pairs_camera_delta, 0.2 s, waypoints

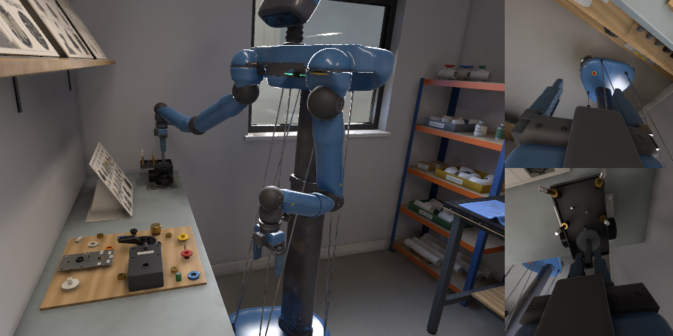R -508 -110 1873, -3 95 30, -31 -29 91, 21. L 48 304 1049, -4 95 30, -60 -26 76, 94. Base. Camera 1541, 4 -95 -30

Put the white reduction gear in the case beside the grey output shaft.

R: position x=+0 y=-26 z=-17 rotation rx=+0.6 ry=+0.1 rz=+1.3 grip=+6 | L: position x=+0 y=+0 z=+0 | base forward=+0 left=+0 turn_left=+0.0
